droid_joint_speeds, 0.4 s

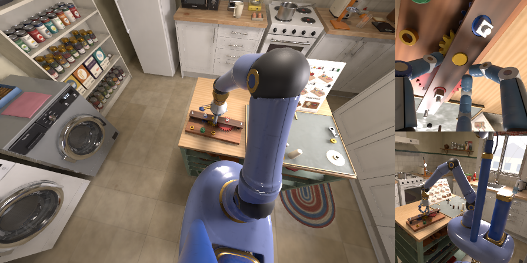R joints -19 26 1 113 -6 36 30, 480 134 80, 9 -2 -100, 99 -10 10, 34, tips 0 -38 146, 10 16 141, -9 16 141. Torso joints 585. Base. Camera 5 163 712, 49 9 -87, 18 -98 0

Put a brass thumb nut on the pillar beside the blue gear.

[0.00, 0.00, 0.00, 0.00, 0.00, 0.00, 0.00, 0.53, 0.000, -0.023, 0.000, 0.052, 0.010, 0.011, -0.054, 0.010, 0.011, 0.000, 0.000, 0.000, 0.000]
